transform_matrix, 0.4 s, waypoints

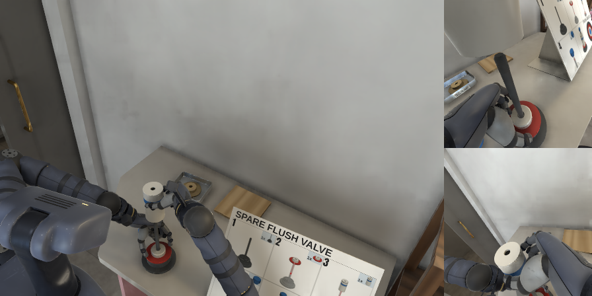R 417 84 287, -20 82 -53, 97 23 0, 32, tips 20 14 124, 14 78 125, 6 45 63, -10 43 56, -22 41 51. L 413 93 56, -18 -38 -91, -91 41 1, 46, tips 15 -5 124, 15 -89 126, 6 -43 74, -10 -41 64, -21 -39 58. Base. Camera -128 -455 1078, 67 41 -63, 55 -84 4
right matrix: -0.126 0.972 -0.198 0.417 0.516 0.234 0.824 0.084 0.847 0.002 -0.531 0.287; gripper: 0.032; thumb: 0.020 0.014 0.124; index: 0.014 0.078 0.125; middle: 0.006 0.045 0.063; ring: -0.010 0.043 0.056; little: -0.022 0.041 0.051
left matrix: -0.368 -0.912 -0.181 0.413 -0.828 0.410 -0.383 0.093 0.424 0.008 -0.906 0.056; gripper: 0.046; thumb: 0.015 -0.005 0.124; index: 0.015 -0.089 0.126; middle: 0.006 -0.043 0.074; ring: -0.010 -0.041 0.064; little: -0.021 -0.039 0.058
base: 0.000 0.000 0.000

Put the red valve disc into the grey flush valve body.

right matrix: -0.126 0.972 -0.198 0.416 0.516 0.235 0.824 0.084 0.847 0.002 -0.531 0.287; gripper: 0.017; thumb: 0.020 0.034 0.121; index: 0.017 0.059 0.122; little: -0.021 0.041 0.051
left matrix: -0.368 -0.912 -0.180 0.415 -0.828 0.410 -0.383 0.099 0.424 0.008 -0.906 0.065; index: 0.015 -0.088 0.125; middle: 0.006 -0.044 0.073; ring: -0.010 -0.040 0.066; little: -0.021 -0.039 0.059
